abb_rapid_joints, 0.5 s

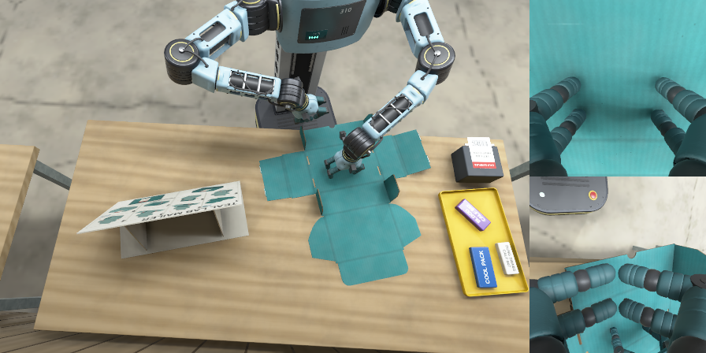R joints 105 59 -110 133 108 -55 -22, 321 -76 881, -11 47 -87, 6 88 47, 2, tips 19 -9 109, 19 8 108, -19 9 108, -19 -9 109. L joints 92 6 -108 70 99 -74 -28, 508 -8 795, 0 0 -100, 0 100 0, 69, tips 19 43 130, 19 -43 130, -19 -42 130, -19 44 130. Torso joints 607. Base. Camera 839 -349 1857, -32 6 -95, 19 98 0
T_ROB_R: MoveAbsJ [104.6,59.0,-109.7,133.3,108.0,-55.4,-22.2], vmax, fine, tool0;
T_ROB_R: g_MoveTo 1.5;
T_ROB_R: Set_thumb [18.6,-9.3,109.0];
T_ROB_R: Set_index [18.6,8.4,108.4];
T_ROB_R: Set_middle [-18.6,8.6,108.3];
T_ROB_R: Set_ring [-18.6,-8.8,108.5];
T_ROB_L: MoveAbsJ [92.1,6.1,-108.5,69.6,98.5,-73.6,-28.1], vmax, fine, tool0;
T_ROB_L: g_MoveTo 69.4;
T_ROB_L: Set_thumb [18.8,42.9,129.5];
T_ROB_L: Set_index [18.6,-42.7,129.6];
T_ROB_L: Set_middle [-18.6,-41.7,129.6];
T_ROB_L: Set_ring [-18.6,43.5,129.6];
Set_torso [607.3];
Set_base [0.0,0.0,0.0];

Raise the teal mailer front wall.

T_ROB_R: MoveAbsJ [99.3,58.8,-115.1,131.8,108.4,-52.9,-25.6], vmax, fine, tool0;
T_ROB_R: g_MoveTo 3.0;
T_ROB_R: Set_thumb [18.5,-9.3,109.7];
T_ROB_R: Set_index [18.6,9.3,109.1];
T_ROB_R: Set_middle [-18.6,9.5,109.0];
T_ROB_R: Set_ring [-18.6,-9.7,109.3];
T_ROB_L: MoveAbsJ [91.3,5.7,-109.0,69.1,98.1,-72.8,-28.0], vmax, fine, tool0;
T_ROB_L: g_MoveTo 70.7;
T_ROB_L: Set_thumb [18.8,40.9,129.5];
T_ROB_L: Set_index [18.6,-45.8,130.4];
T_ROB_L: Set_middle [-18.6,-42.8,129.5];
T_ROB_L: Set_ring [-18.6,44.2,129.4];
Set_torso [606.1];
Set_base [0.0,-0.1,0.0];
